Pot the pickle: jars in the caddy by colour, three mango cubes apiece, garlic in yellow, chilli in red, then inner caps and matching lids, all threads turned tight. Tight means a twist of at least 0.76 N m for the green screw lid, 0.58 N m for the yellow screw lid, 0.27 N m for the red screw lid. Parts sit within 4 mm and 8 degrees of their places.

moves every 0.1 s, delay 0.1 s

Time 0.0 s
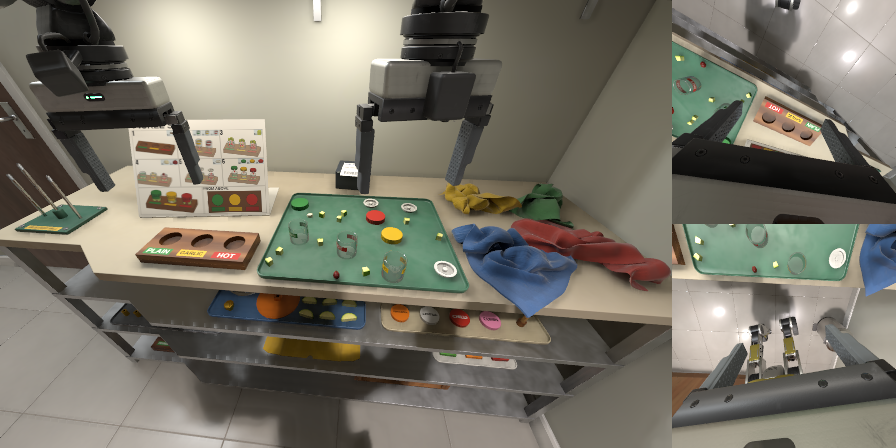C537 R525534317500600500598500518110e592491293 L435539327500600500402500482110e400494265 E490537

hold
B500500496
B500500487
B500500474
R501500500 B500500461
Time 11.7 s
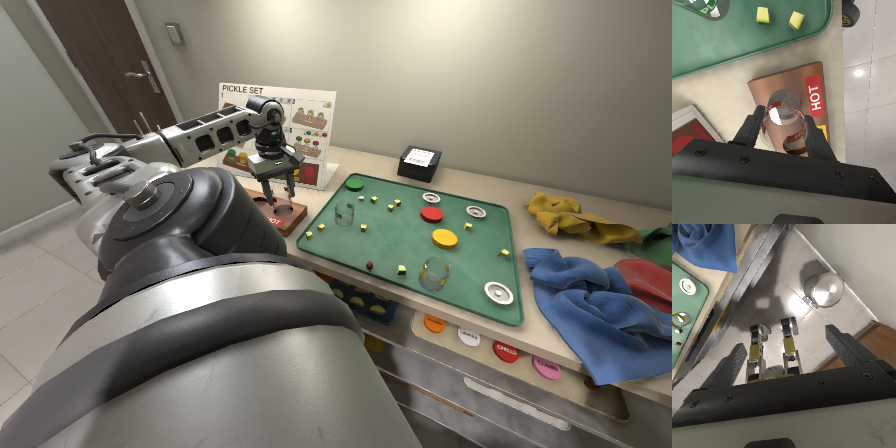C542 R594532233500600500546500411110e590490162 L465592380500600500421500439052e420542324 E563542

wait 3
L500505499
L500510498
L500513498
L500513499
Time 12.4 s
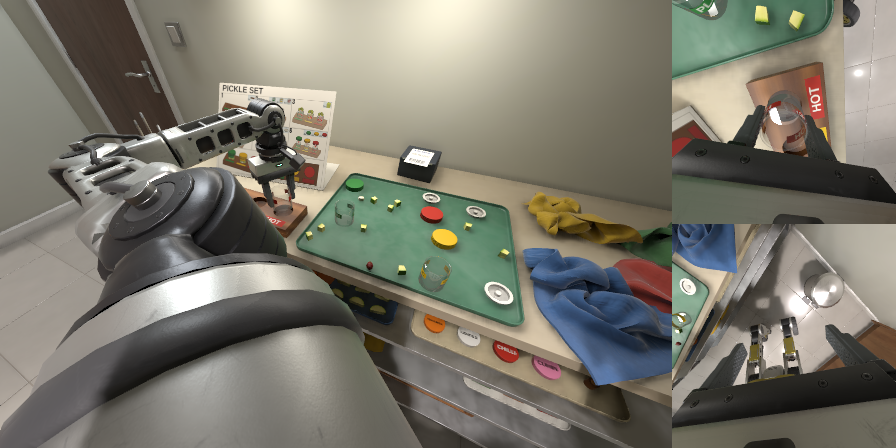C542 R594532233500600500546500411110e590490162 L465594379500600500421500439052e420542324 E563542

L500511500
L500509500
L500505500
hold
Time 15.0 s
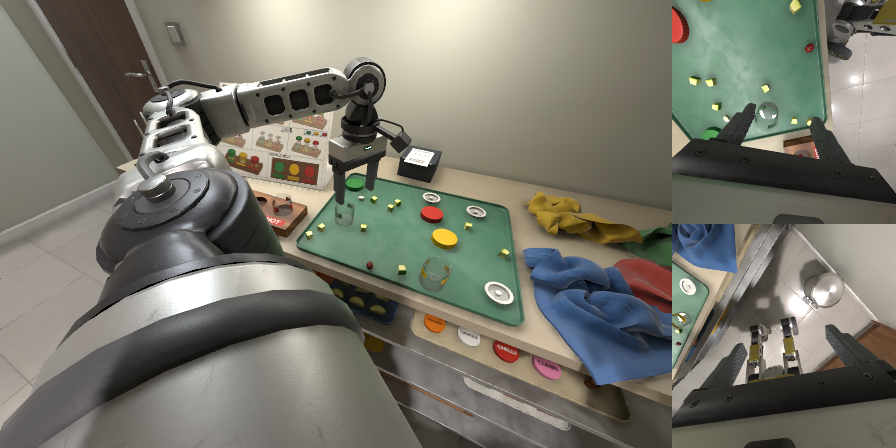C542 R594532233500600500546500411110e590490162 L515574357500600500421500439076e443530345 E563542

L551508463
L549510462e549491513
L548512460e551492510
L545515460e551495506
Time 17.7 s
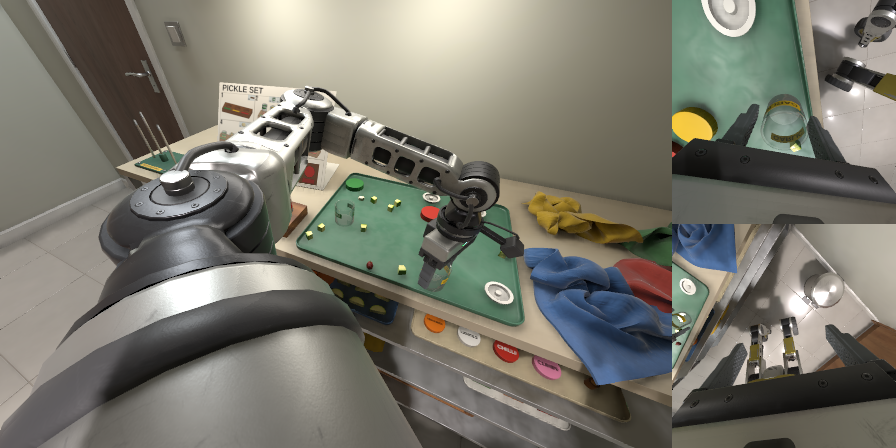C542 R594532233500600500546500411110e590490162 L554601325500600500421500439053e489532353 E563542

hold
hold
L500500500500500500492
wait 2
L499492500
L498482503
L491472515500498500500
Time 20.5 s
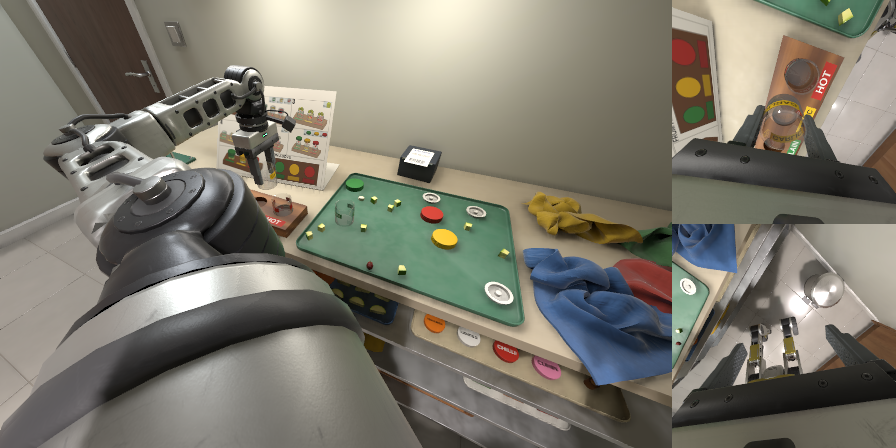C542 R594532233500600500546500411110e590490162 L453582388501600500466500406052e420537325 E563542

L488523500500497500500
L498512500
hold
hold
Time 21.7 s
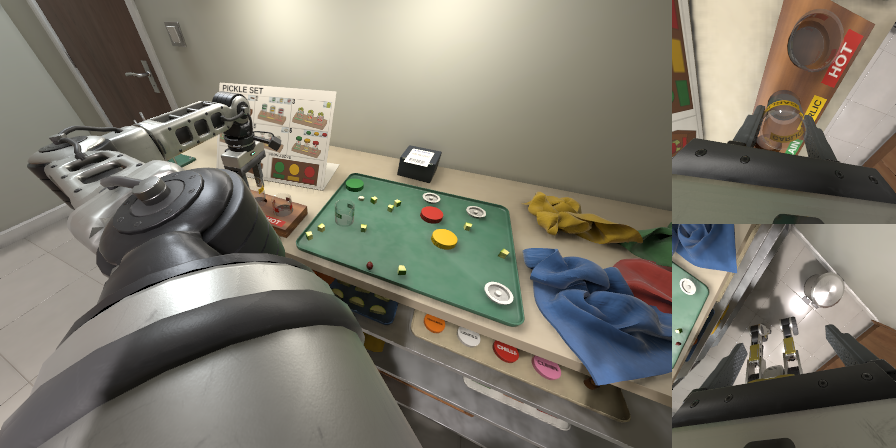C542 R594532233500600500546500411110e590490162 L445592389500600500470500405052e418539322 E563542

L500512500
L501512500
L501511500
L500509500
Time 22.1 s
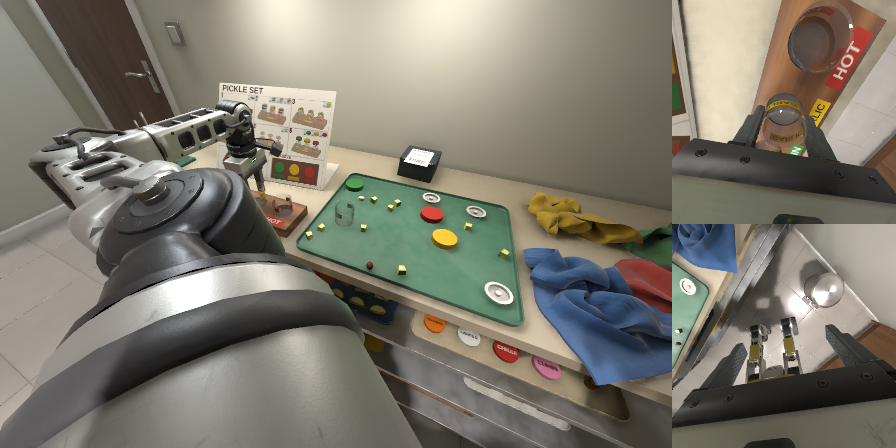C542 R594532233500600500546500411110e590490162 L445597389500600500470500405052e418539322 E563542

L500505500
L500502500
L500500500
hold
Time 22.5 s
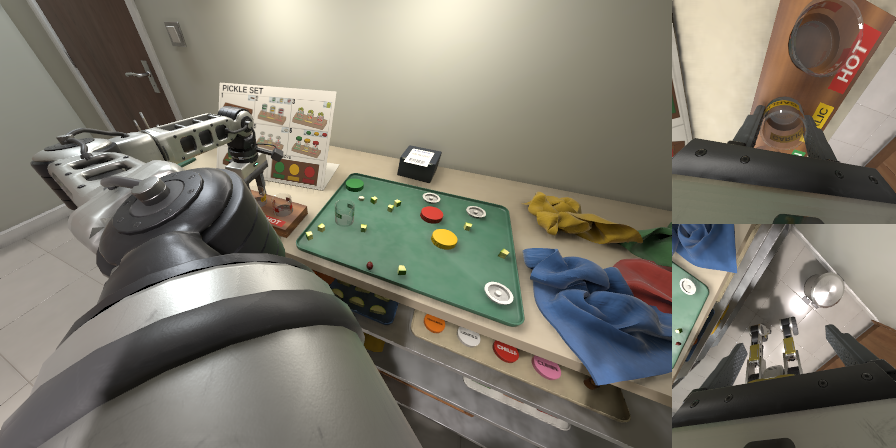C542 R594532233500600500546500411110e590490162 L445599389500600500470500405052e418539322 E563542

hold
L500500500500500500516
hold
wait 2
L500496500
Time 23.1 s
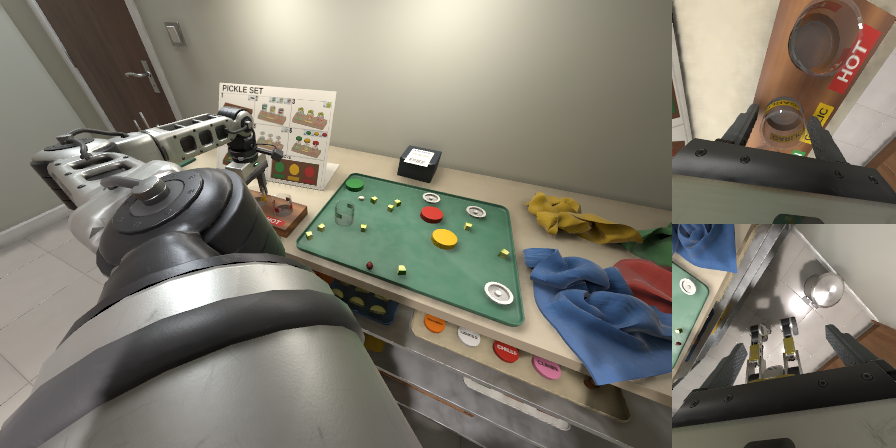C542 R594532233500600500546500411110e590490162 L445599389500600500470500405068e418539322 E563542

L500489500e500501500
L501481500e500501500
L502477499
L512478497
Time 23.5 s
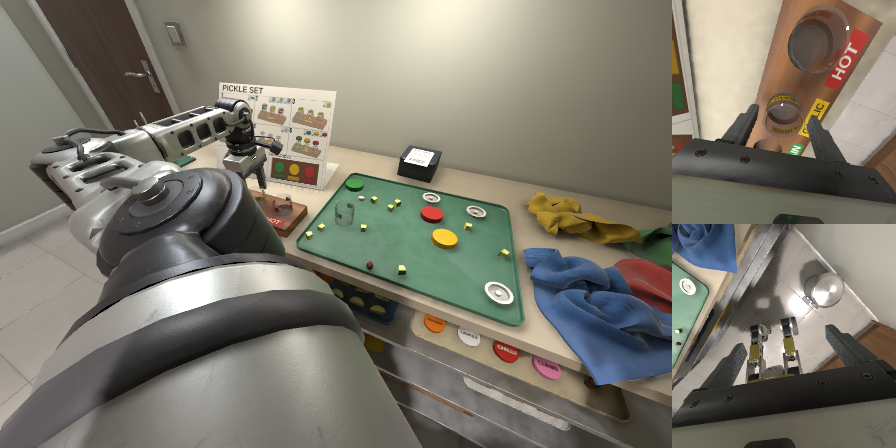C542 R594532233500600500546500411110e590490162 L445593389500600500470500404068e418539322 E563542

L529482494
L544488491500500500508
L554492489e513499517
L558494488e516500519
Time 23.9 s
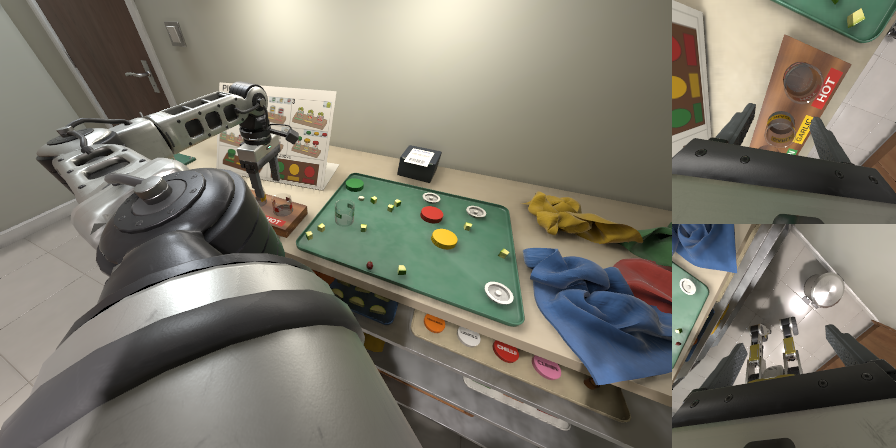C542 R594532233500600500546500411110e590490162 L459586386500600500470500404076e419537324 E563542

L559495488e520495523
L559498488e524493525
L560500488e527493526
L558501488
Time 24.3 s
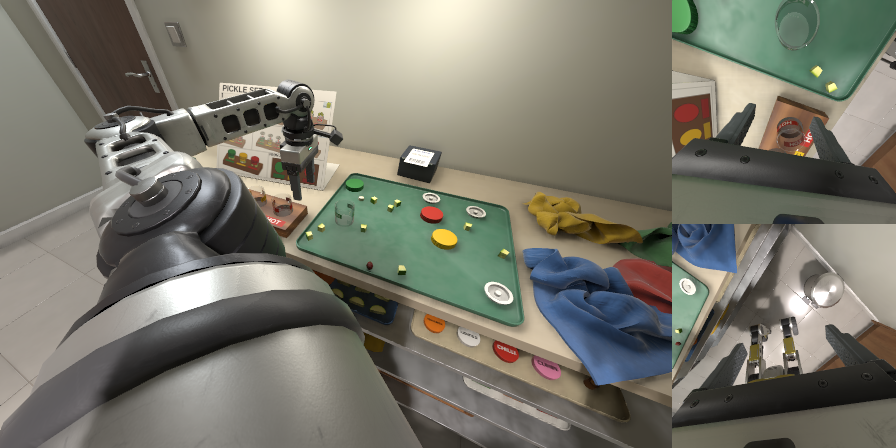C542 R594532233500600500546500411110e590490162 L484585381500600500470500404076e427536334 E563542

L555503488
L544504491
L529507494
L515506497
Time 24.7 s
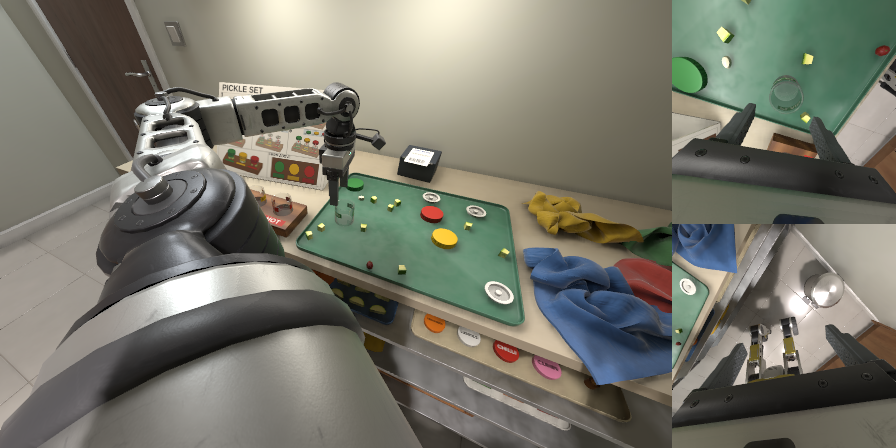C542 R594532233500600500546500411110e590490162 L505586376500600500470500404076e440532343 E563542

L505503499
L501501500
hold
hold
hold
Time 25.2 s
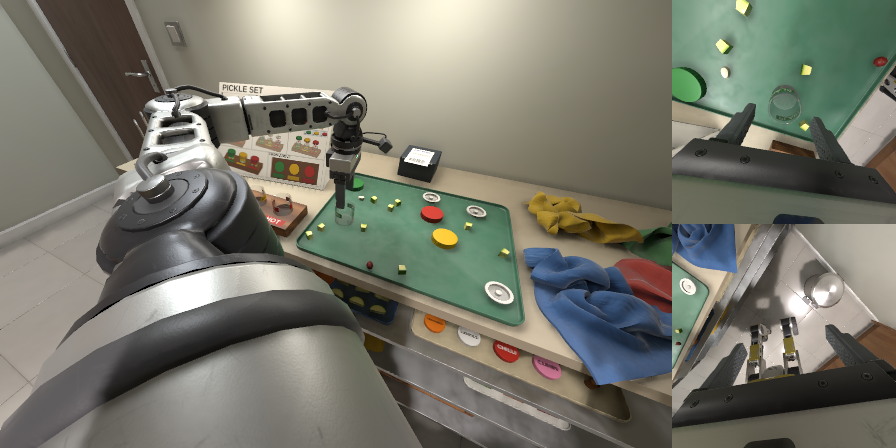C542 R594532233500600500546500411110e590490162 L508587376500600500470500404076e443531345 E563542

L500507500
L500515499
L500523499
L500527499
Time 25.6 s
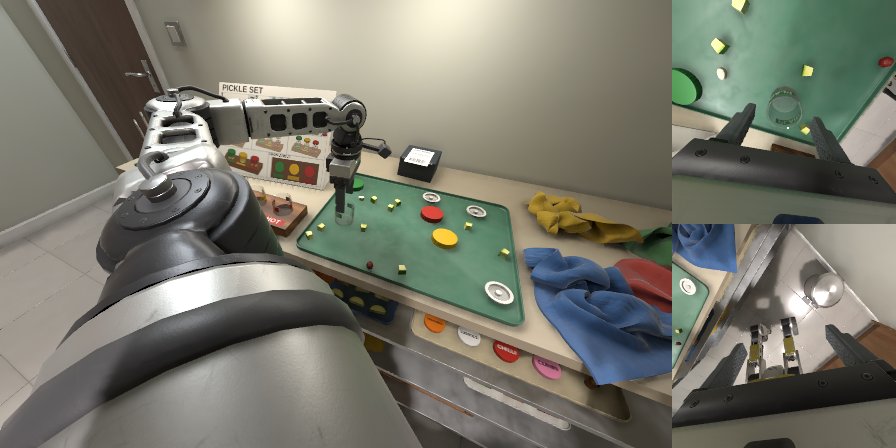C542 R594532233500600500546500411110e590490162 L508592376500600500470500404076e443531345 E563542

L500525500
L499519500
L500510500500500500500
L500503500
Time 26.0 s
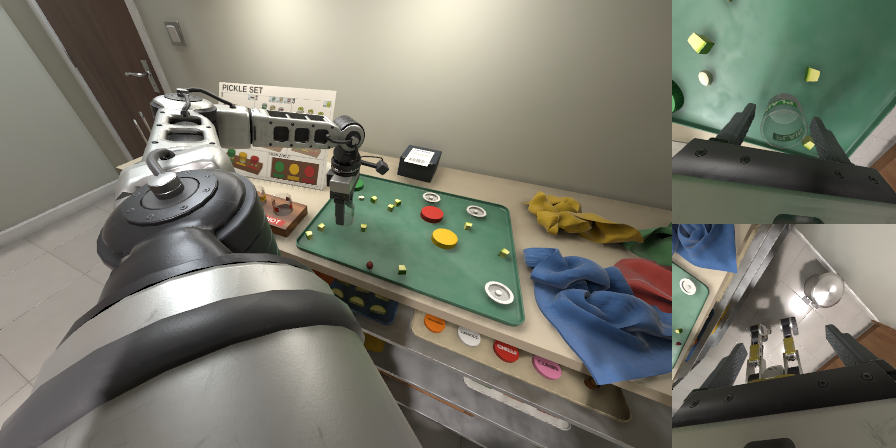C542 R594532233500600500546500411110e590490162 L508601376500600500470500404076e444531345 E563542

hold
L500500500500500500470
hold
hold
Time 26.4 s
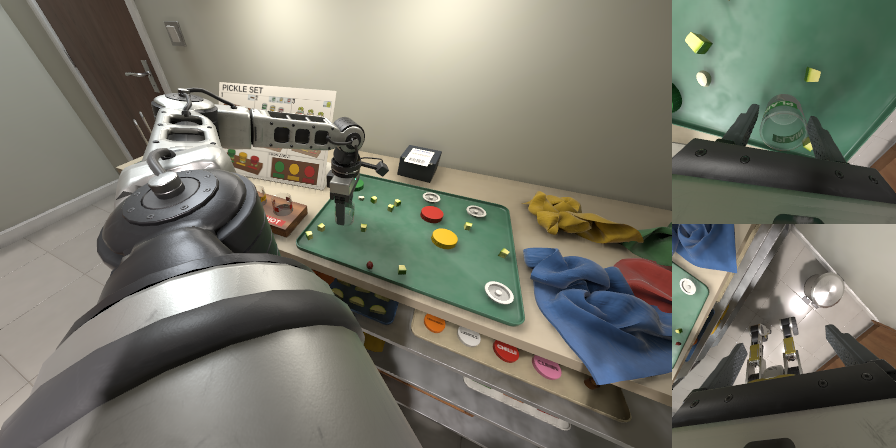C542 R594532233500600500546500411110e590490162 L508601376500600500470500405053e444531346 E563542

hold
hold
L500500500500500500493
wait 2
L499491501
L497482503500499500500
L485474510500496500500
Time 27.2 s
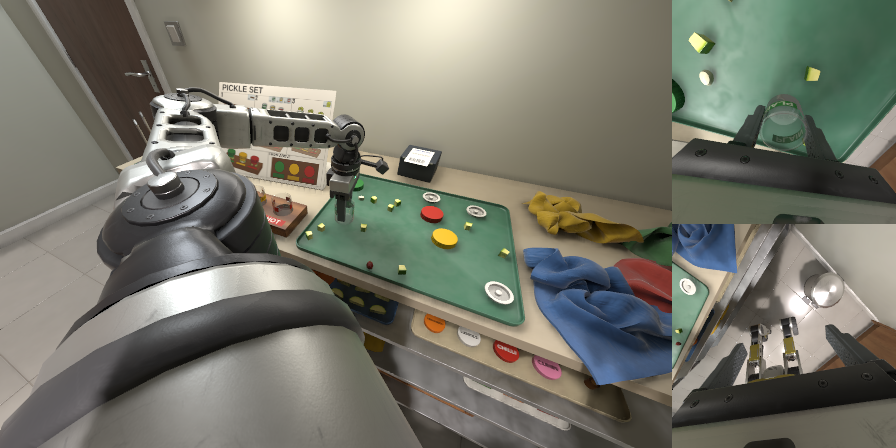C542 R594532233500600500546500411110e590490162 L507599376500600500470500404052e444531345 E563542

L471470519500493500500
L457470525500491500500e480506486
L449472527500489500500e480509486
L444477526500488500500
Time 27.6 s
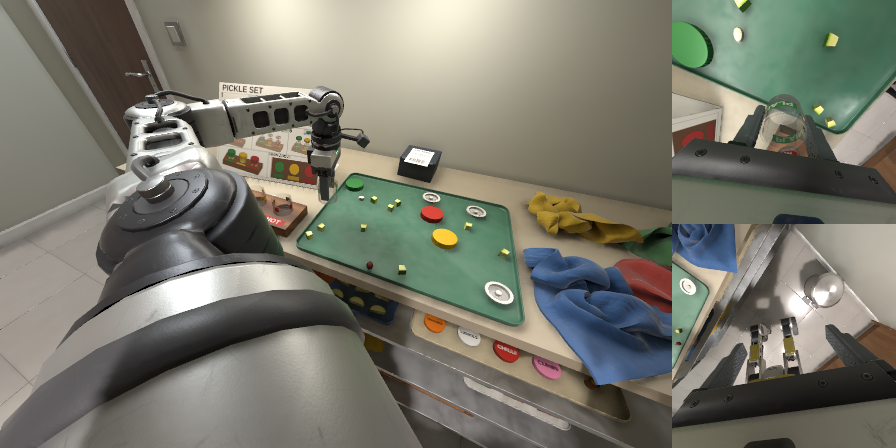C542 R594532233500600500546500411110e590490162 L494587384501600500481500402052e437533341 E563542

L441480524500488501500
L439483521500487501500
L438486518500487501500
L436491515500487501500e487504487
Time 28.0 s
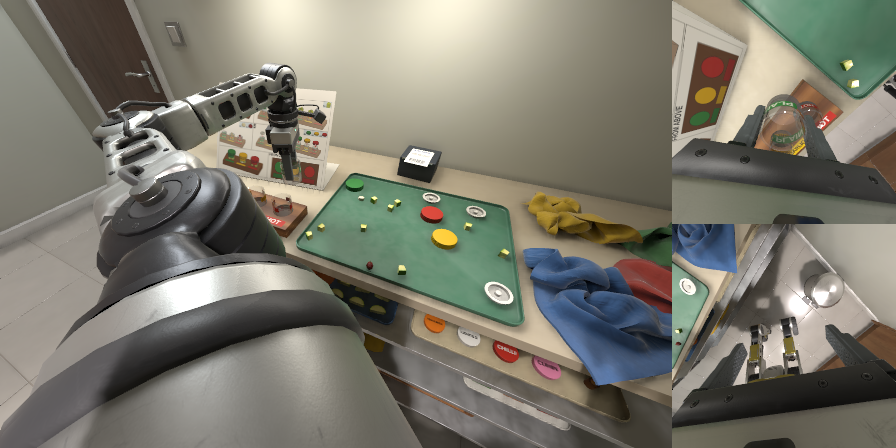C542 R594532233500600500546500411110e590490162 L468579394501600500500500400052e429535335 E563542

L435495513500487501500e489504488
L434501509501488501500e489503489
L436508505501489501500e489502488
L443521501500489501500e491504490
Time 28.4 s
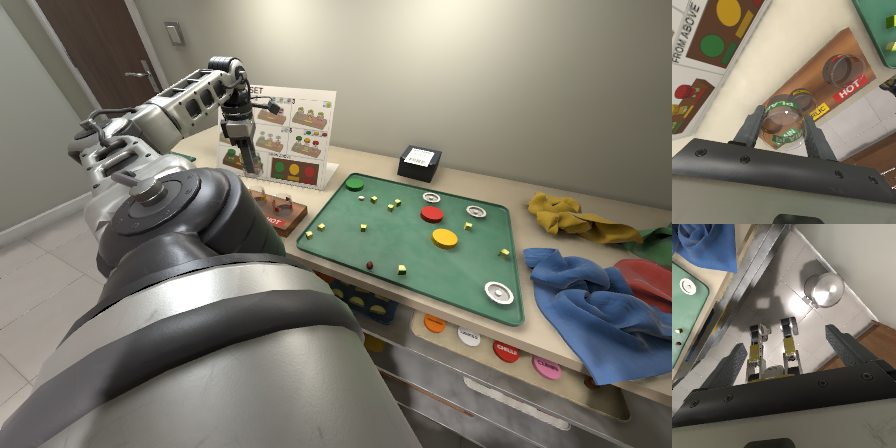C542 R594532233500600500546500411110e590490162 L440578398500600500518500402052e424536330 E563542

L455531499500490500500e493506492
L473531499501494501500e495507494
L490524500501497501500
L498513500
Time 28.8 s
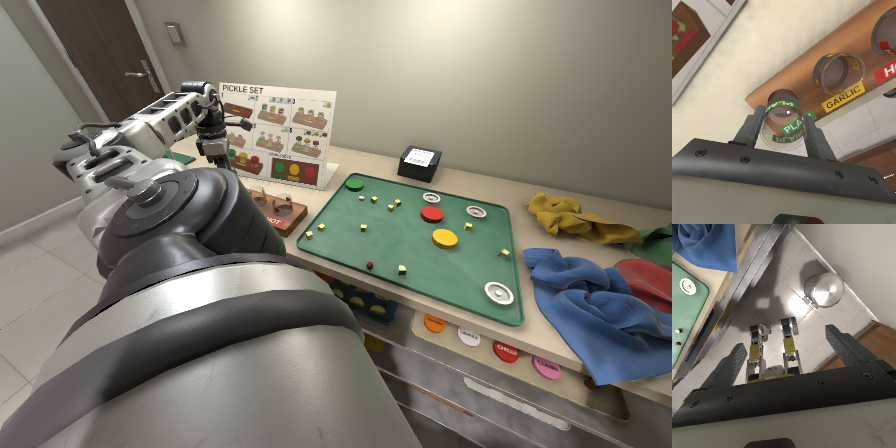C542 R594532233500600500546500411110e590490162 L424590398500600500529500404052e421539326 E563542

hold
hold
L501499500
hold
hold
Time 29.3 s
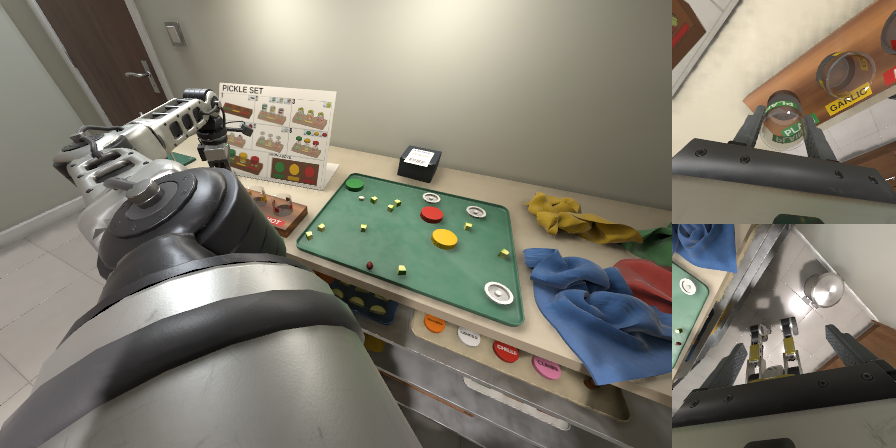C542 R594532233500600500546500411110e590490162 L424592398500600500530500405052e421540326 E563542

hold
L500505500
L500510500
L500512500
L500512500
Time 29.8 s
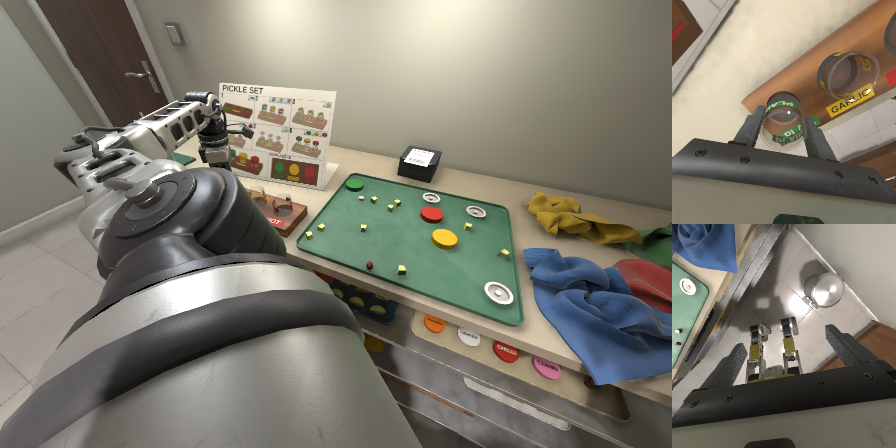C542 R594532233500600500546500411110e590490162 L424594398500600500530500405052e421540326 E563542

L500511500
L500509500
L500505500
hold
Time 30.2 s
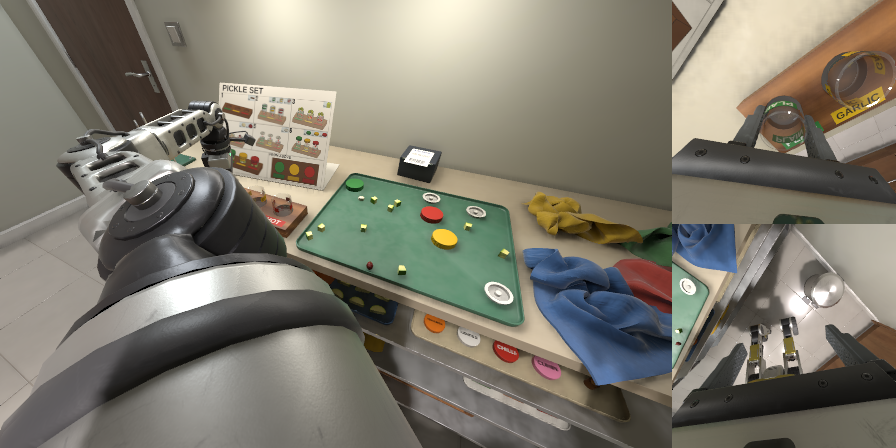C542 R594532233500600500546500411110e590490162 L424599398500600500530500405052e421541326 E563542

hold
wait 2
L500500500500500500516
hold
hold
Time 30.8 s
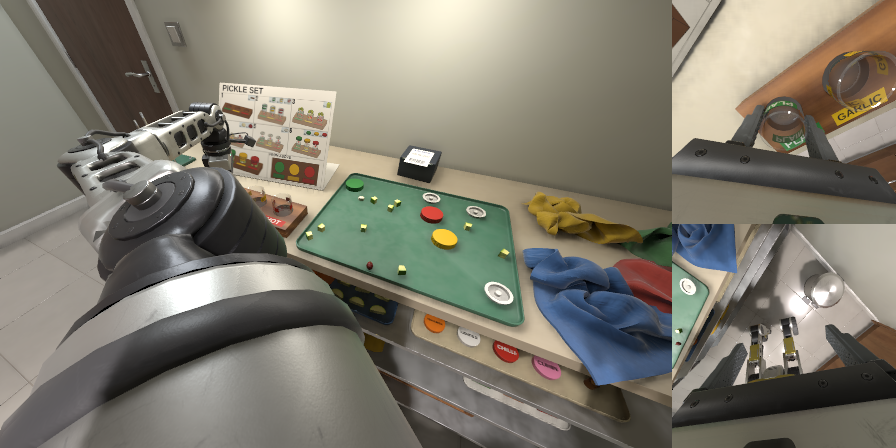C542 R594532233500600500546500411110e590490162 L424599398500600500530500405068e421541326 E563542

hold
L500496500
L500488500
L501477500e499496499
L503468500e500495502
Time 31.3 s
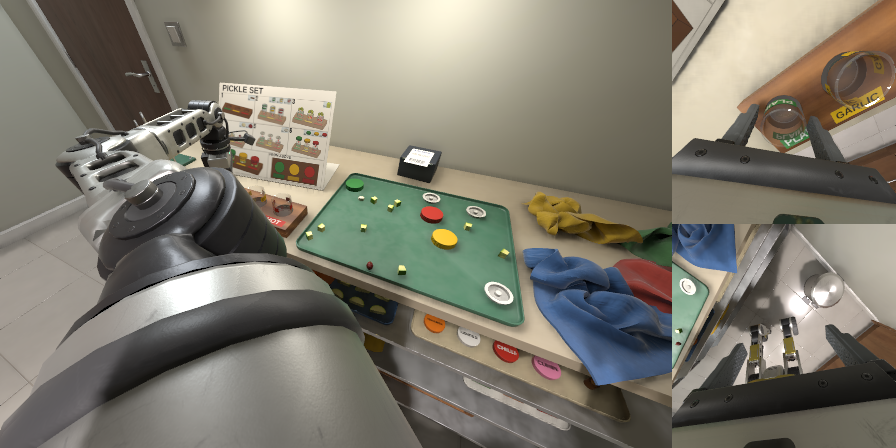C542 R594532233500600500546500411110e590490162 L424597398500600500530500405068e421540326 E563542

L513465496e499496500
L530467490500501500500e497494498
L544474485500502500460e496491497
L554483481500503500460e497490498
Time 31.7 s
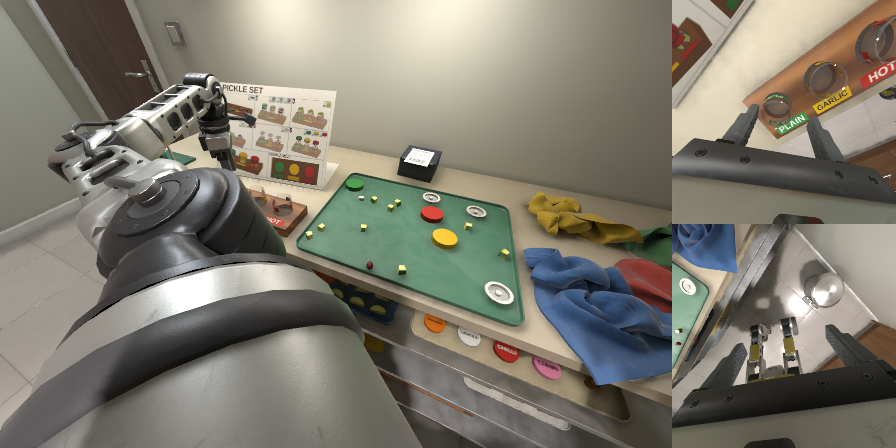C542 R594532233500600500546500411110e590490162 L431583396500600500530500404068e420538325 E563542

L558492478499503500465e498489498
L558498475499502499500e500491501
L558501473499502499500e503497504
L558503472499503499500
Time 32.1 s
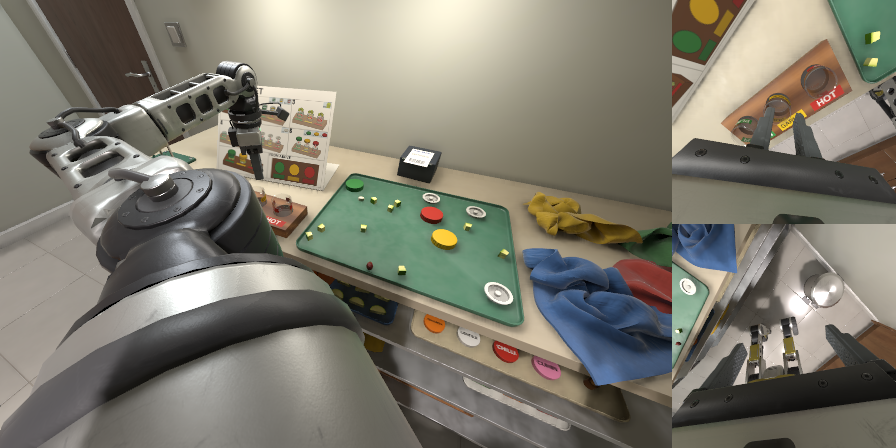C542 R594532233500600500546500411110e590490162 L454578387499600500526501403027e419534325 E563542

L558505471499503499500
L556508470500503500500
L556509469500503499500e516500517
L555510468499503499500
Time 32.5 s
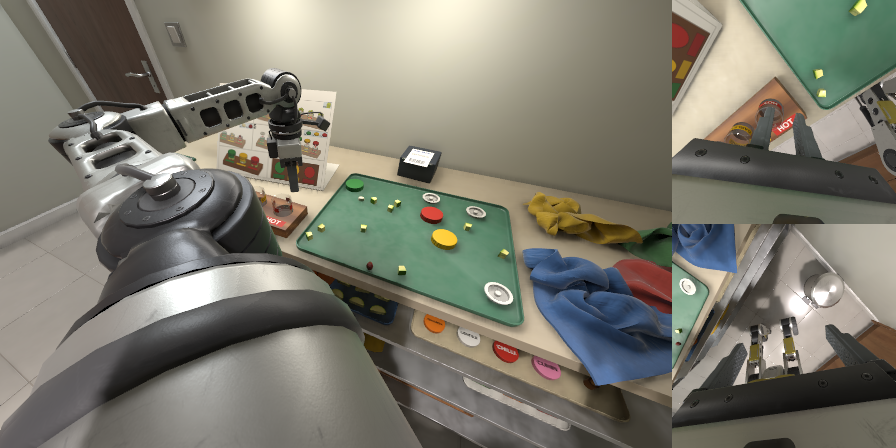C542 R594532233500600500546500411110e590490162 L478580375499600501522501402027e423533329 E563542

L554510468499502499500
L552511466499503500500
L552512465500503500500
L551513464500503499500
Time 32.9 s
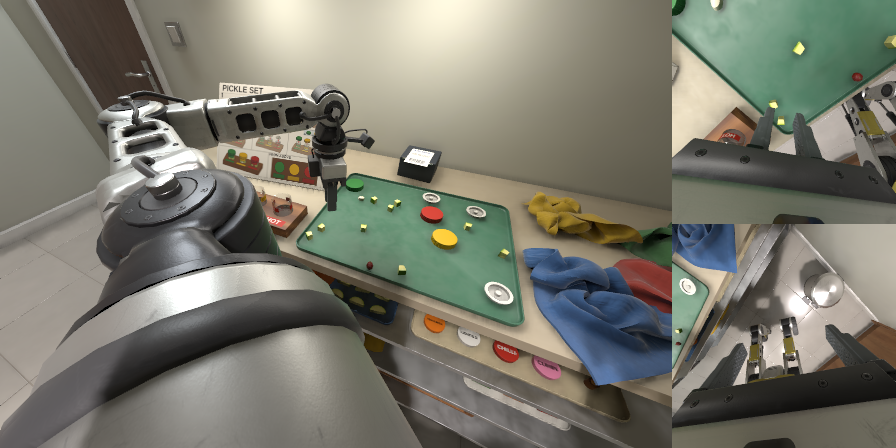C542 R594532233500600500546500411110e590490162 L501584361499600500518500402027e433532339 E563542

L550514464500502499500
L548515463500502499500
L546516462499502500500
L543516463499502500500
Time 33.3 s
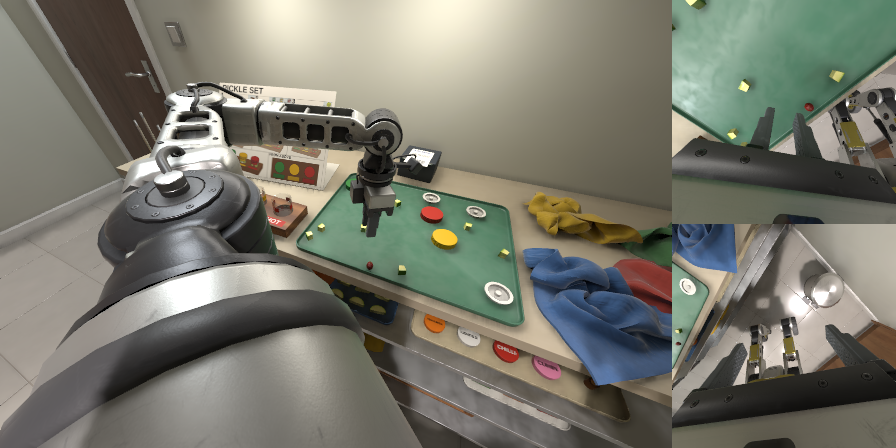C542 R594532233500600500546500411110e590490162 L523590346500600500514500401027e451530349 E563542

L534515469500502499500e544500510
L522513479
L512508489500501499500
hold
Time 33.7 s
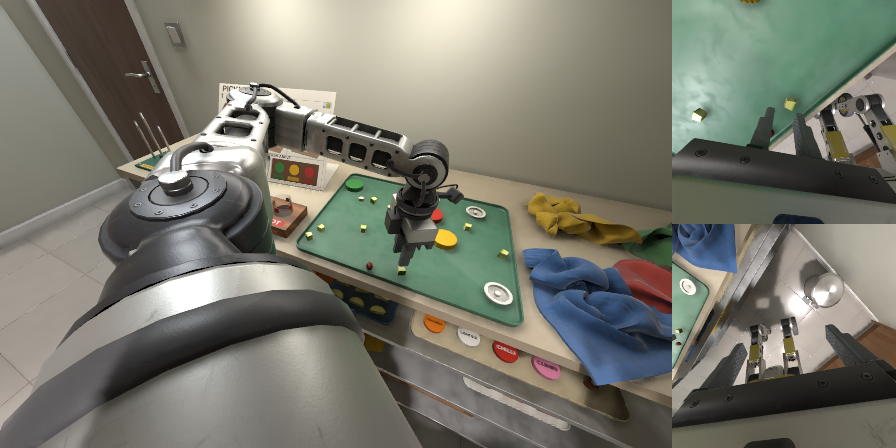C542 R594532233500600500546500411110e590490162 L537597333500600500512500401027e469531354 E563542

L501500499
L500500500
L500500500
hold
hold
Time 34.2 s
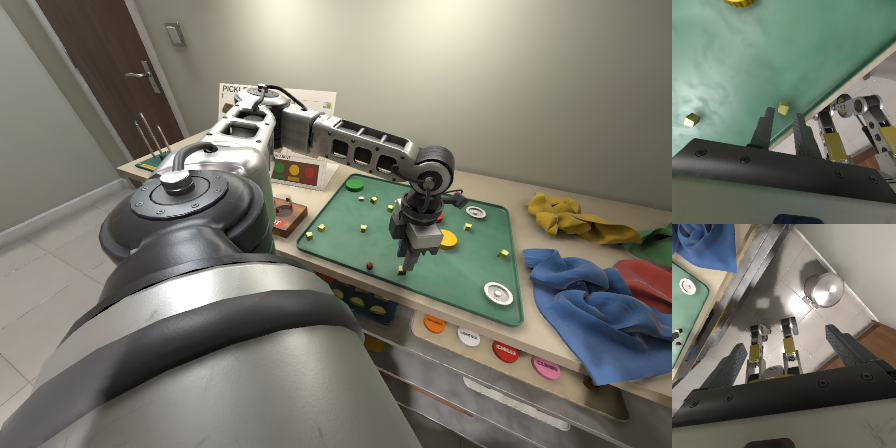C542 R594533233500600500546500411110e590490162 L539598331500600500511500401027e471531354 E563542

L500504501
L500509501
L500514501
L500515500
L500514500
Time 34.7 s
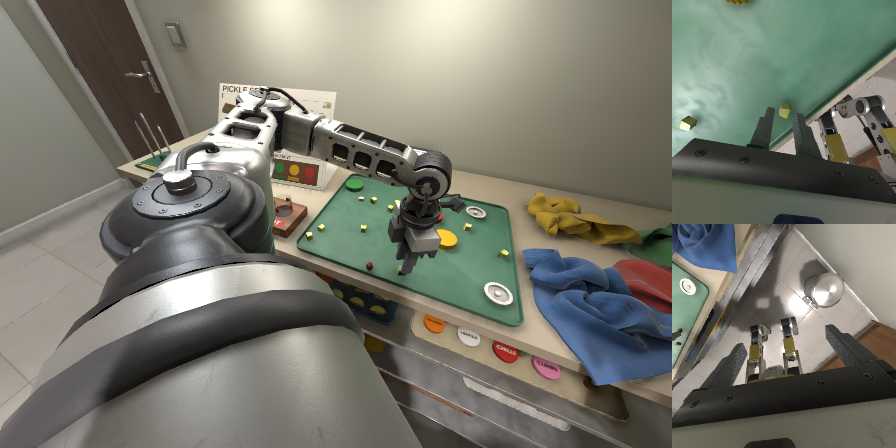C542 R594532233500600500546500411110e590490162 L539601332500600500511500401027e472532354 E563542

L500510500
L500506500
hold
hold
